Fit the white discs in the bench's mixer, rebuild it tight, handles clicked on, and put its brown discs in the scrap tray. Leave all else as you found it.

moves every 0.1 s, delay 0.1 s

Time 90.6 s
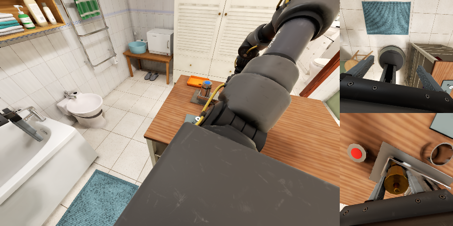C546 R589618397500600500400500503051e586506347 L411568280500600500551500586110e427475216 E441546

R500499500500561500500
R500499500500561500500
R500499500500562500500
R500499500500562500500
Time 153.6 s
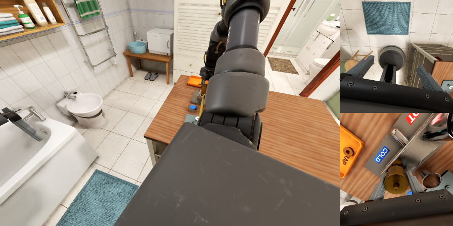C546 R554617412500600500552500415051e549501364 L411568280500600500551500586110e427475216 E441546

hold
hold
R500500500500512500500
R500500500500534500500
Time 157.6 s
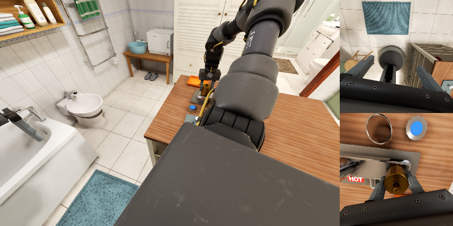C546 R554617412500600500401500487050e566508362 L411569280500600500551500586110e427475216 E441546

R500500499500440500500
R500499499500441500500
R500499500500441500500
R500499500500441500500
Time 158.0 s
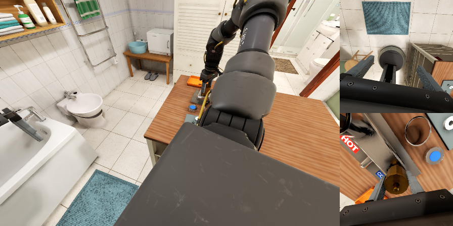C546 R554617412500600500440500420050e560504363 L411568280500600500551500586110e427475216 E441546

R501499500500440500500
R501498500500444500500
R501497500500463500500
R500496500
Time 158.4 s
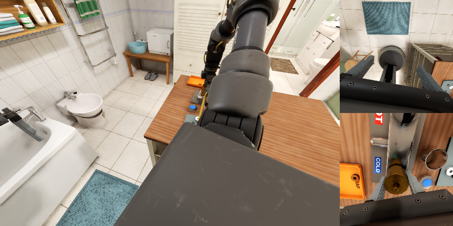C546 R555617412500600500507500400050e554502363 L411568280500600500551500586110e427475216 E441546

hold
R500497499500500500500
hold
hold
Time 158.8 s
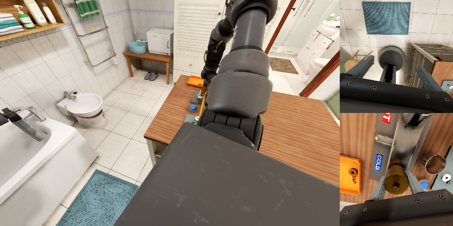C546 R554616412500600500510500400050e554501363 L411568280500600500551500586110e427475216 E441546

hold
R500486500
R500471500
R498455500500501500500
R495449500500502500500
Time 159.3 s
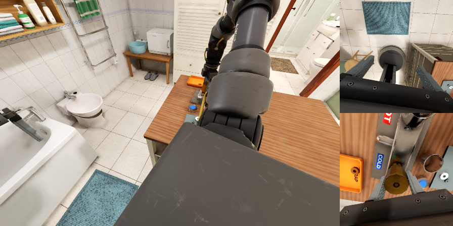C546 R554610412500600500509500400050e553496359 L411568280500600500551500586110e427475216 E441546

R486455505500503500500
R476470511500503500500
R465496516500503500500
R460516519500503500500
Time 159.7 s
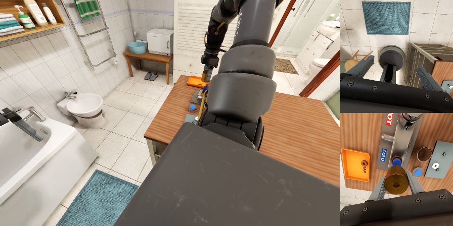C546 R548594415500600500506500400050e547491357 L411568280500600500551500586110e427475217 E441546

R462534517500504500500
R468542514500504500500
R476548510501504500500
R482550507501504500500
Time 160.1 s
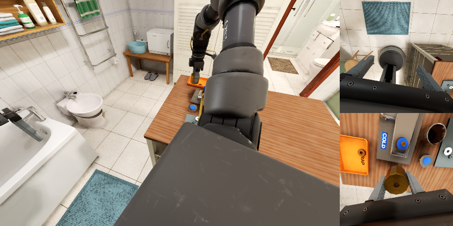C546 R534608421500600499501499400050e541502366 L411568280500600500551500586110e427475216 E441546

R488552505501504501500
R493549503500504501500
R497539501
R499526500
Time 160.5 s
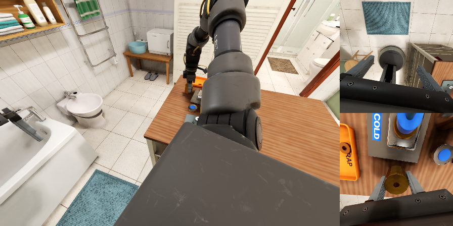C546 R529628423500600499495499400050e539515374 L411568280500600500551500586110e427475216 E441546

R500512499
hold
hold
hold
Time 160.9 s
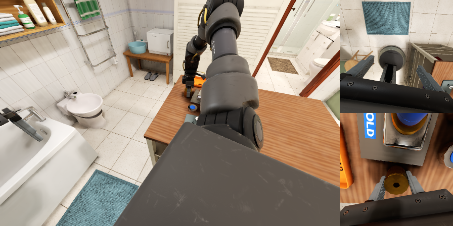C546 R529633423500600500495500400050e539518376 L411568280500600500551500586110e427475216 E441546

hold
R500501501500500500516
hold
hold
hold
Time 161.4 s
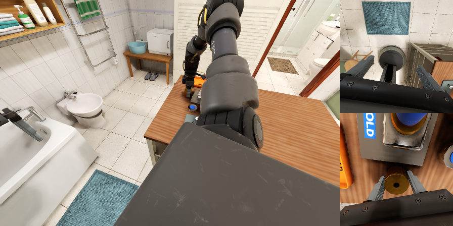C546 R529633423500600500495500400066e539518376 L411568280500600500551500586110e427475216 E441546

R500493499
R500480499
R502468498
R506461497500501500500
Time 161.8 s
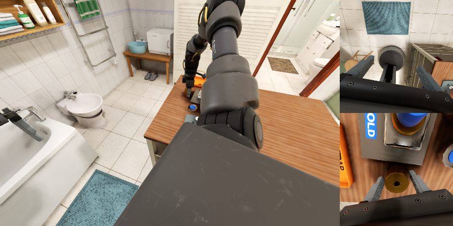C546 R529628423500600500495500400066e539513373 L411568280500600500551500586110e427475216 E441546

R517464492500503500500
R530472486500504500500e517474482
R542484481500505500500
R548492479500505500500
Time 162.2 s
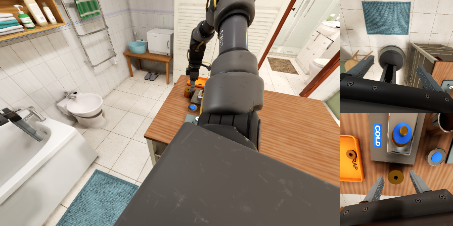C546 R538616419500600501491500400066e546503367 L411568280500600500551500586110e427475216 E441546

R544500480499504500500
R533506484499503499500
R521507490
R509505496500501499500
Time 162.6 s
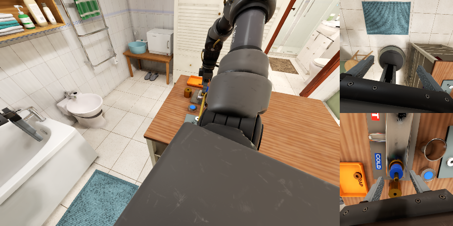C546 R553616413500600500486500401066e554501363 L411568280500600500551500586110e427475216 E441546

R502501499
hold
hold
hold
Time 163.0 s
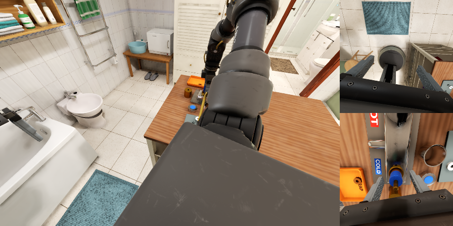C546 R554616412500600500485500401066e554501363 L411568280500600500551500586110e427475216 E441546

hold
R500500500500500500460
R500500500500500500460
R500500500500500500460
R500499500500500500460
R500499500500500500460
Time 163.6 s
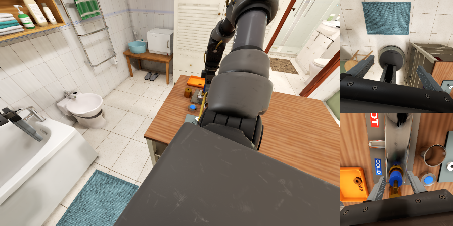C546 R554617412500600500485500401042e554502363 L411568280500600500551500586110e427475216 E441546

R500500500500500500465
hold
R500500499
R500493499
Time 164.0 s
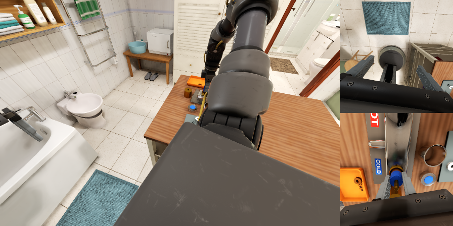C546 R554617412500600500485500401029e554502363 L411568280500600500551500586110e427475216 E441546

R500481499
R498473500
R496476498
R487487495
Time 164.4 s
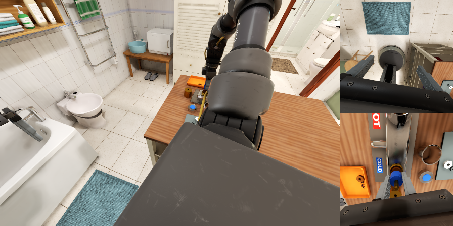C546 R554610412500600500485500401028e553496360 L411568280500600500551500586110e427475216 E441546

R473501491
R460514488
R455522486
R454527485
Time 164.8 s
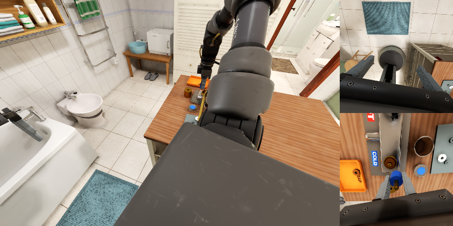C546 R543611408500600500485500401028e548496361 L411568280500600500551500586110e427475216 E441546

R457531485
R462536486
R469541489
R479538493
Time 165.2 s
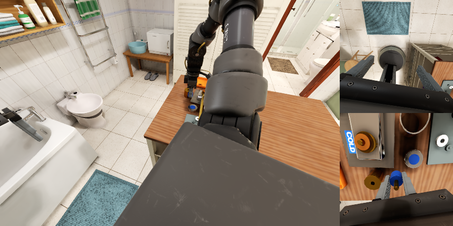C546 R527624403501600500486500401028e542504368 L411568280500600500551500586110e427475216 E441546

R489530497
R497518499
hold
hold
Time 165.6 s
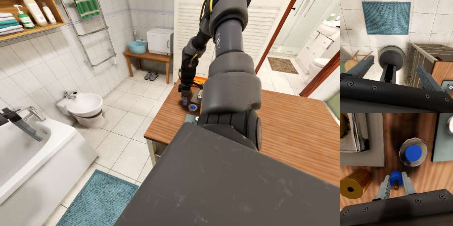C546 R523635401500600500485500401029e541511372 L411568280500600500551500586110e427475216 E441546

hold
hold
R500500500500500500517
hold
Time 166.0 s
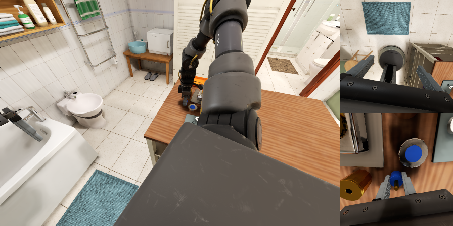C546 R523635401500600500485500401028e541511372 L411568280500600500551500586110e427475216 E441546

hold
R500500500
R500498500
R500487500e498489494
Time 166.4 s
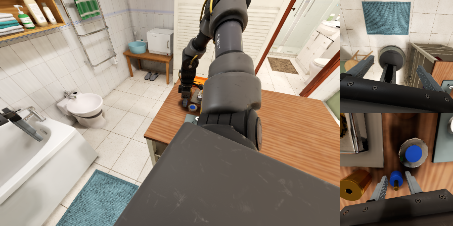C546 R523635402500600500485500401045e541511372 L411568280500600500551500586110e427475216 E441546

R500475500e498479489
R499467500
R502467499
R511471503
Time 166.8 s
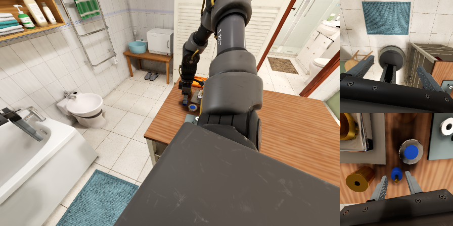C546 R523626402500600500485500401045e541502367 L411568280500600500551500586110e427475216 E441546

R523476507
R535477512
R543478514
R548481516
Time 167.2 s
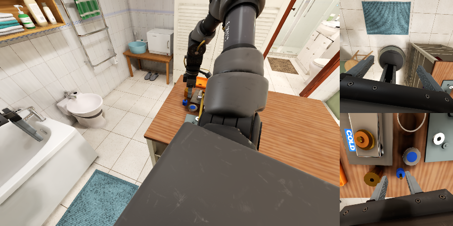C546 R532616405500600500485500401045e547497362 L411569280500600500551500586110e427475216 E441546

R549488516
R544501514
R536513512
R522522507
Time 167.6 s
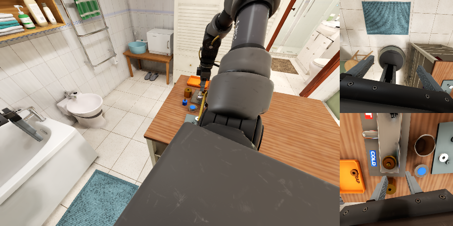C546 R550612411500600500485500401045e554499362 L411568280500600500551500586110e427475216 E441546

R510524503
R502517500
hold
hold
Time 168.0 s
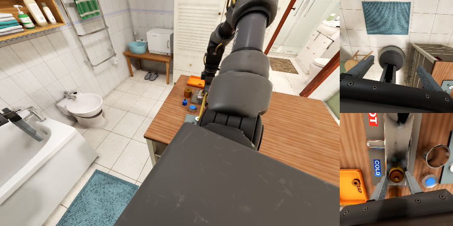C546 R555620412500600500485500401045e556504364 L411568280500600500551500586110e427475216 E441546

hold
hold
R500500500500500500460
R500500500500500500460
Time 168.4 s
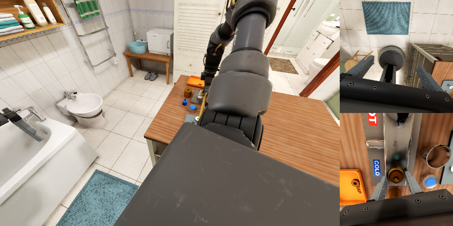C546 R554620412500600500485500401045e556504365 L411568280500600500551500586110e427475216 E441546

R500500500500500500460
hold
hold
hold
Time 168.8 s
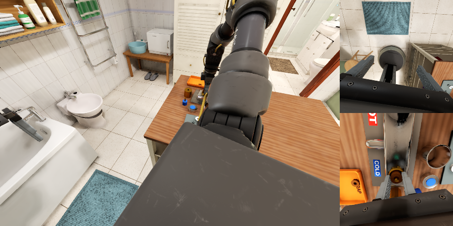C546 R555620412500600500485500401028e556504365 L411568280500600500551500586110e427475216 E441546

R500493500
R500482500
R500476501
R501478504501501500500
R504486515503503500500
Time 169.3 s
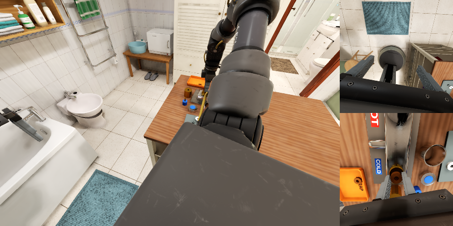C546 R555614412500600500485500401028e555500362 L411568280500600500551500586110e427475216 E441546

R508494531505505499500
R511502544506506499500
R512507551507507499500
R513510554508508499500
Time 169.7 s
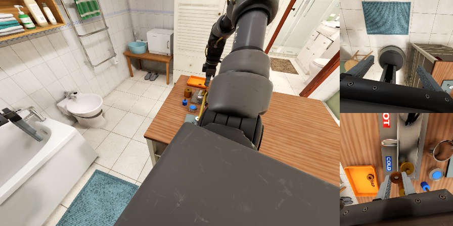C546 R558612425501600506479506402028e555506366 L411568280500600500551500586110e427475216 E441546

R513512553509508499500
R512515551509508499500
R511520550509508499500
R510523543508507499500
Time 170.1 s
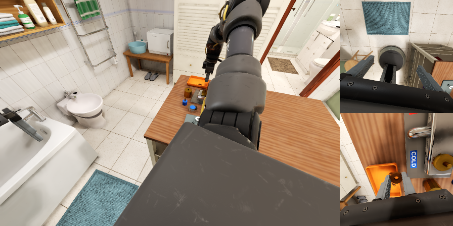C546 R562617446503599516468517407028e553522374 L411568280500600500551500586110e427475216 E441546

R508524530507506500500
R504518517505504500500
R501509506
hold
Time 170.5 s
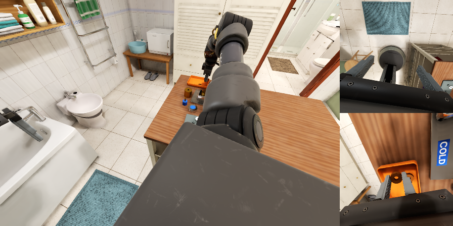C546 R565625456505597523462524411028e552533377 L411568280500600500551500586110e427475216 E441546

R500499499501500500500
hold
hold
R500510499
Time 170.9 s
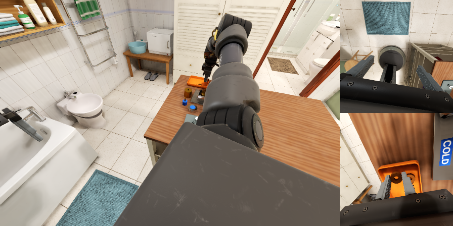C546 R565625457505597524462525411028e553532378 L411568280500600500551500586110e427475216 E441546

R500518499
R500522499
R500517501
R500510500
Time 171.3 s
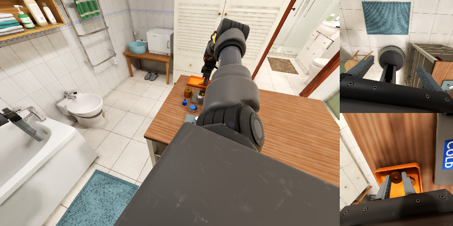C546 R565632456506597524462524411028e552538379 L411568280500600500551500586110e427475216 E441546

hold
hold
hold
hold
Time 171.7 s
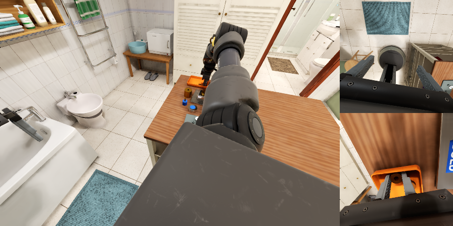C546 R565634456505597524462525411028e552538379 L411568280500600500551500586110e427475216 E441546

R500500500500500500518
hold
hold
hold
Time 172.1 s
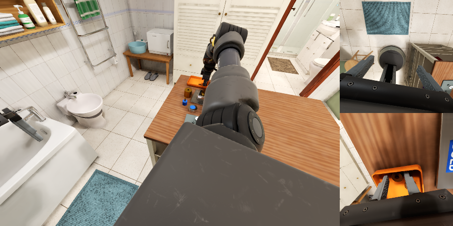C546 R565633457505597524462525411046e552538379 L411568280500600500551500586110e427475216 E441546

hold
hold
R500493500
R500479499499499500500
R496464492498497500500
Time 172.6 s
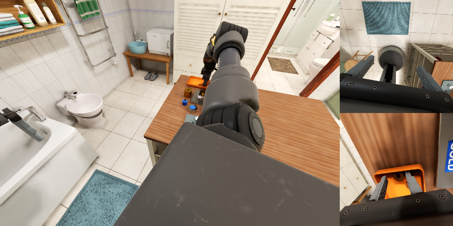C546 R565630456505597524462524411046e552536378 L411568280500600500551500586110e427475216 E441546

R493456479497495500500
R489458465496494499500
R487467454496493499500
R485478447495493499500
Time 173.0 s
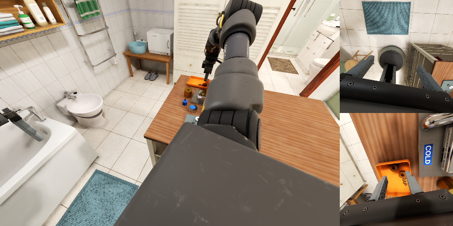C546 R561615445504598520469521407046e554516372 L411568280500600500551500586110e427475216 E441546

R484486443495493500500
R483492443495493500500
R482496442495493500500
R482498442495492500500
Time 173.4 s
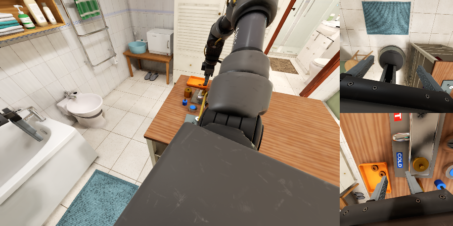C546 R555611423503599515478515404046e555500362 L411568280500600500551500586110e427475216 E441546

R482500441495492500500
R482503441495492500500e496478483
R482505441495493500500
R482506443495493500500
